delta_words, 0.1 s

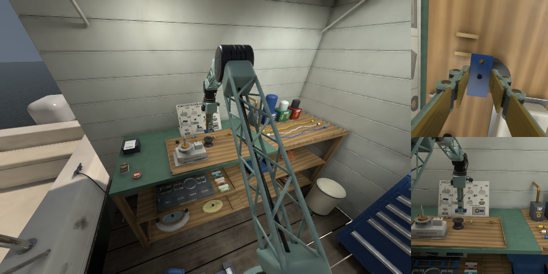R 29 575 995, 0 100 2, 33 2 -94, 39. Base. Camera 722, 0 55 83, 100 0 0

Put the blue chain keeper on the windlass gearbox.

R left 23 up 16 near 41 tipnear 1 close 13 B500500500
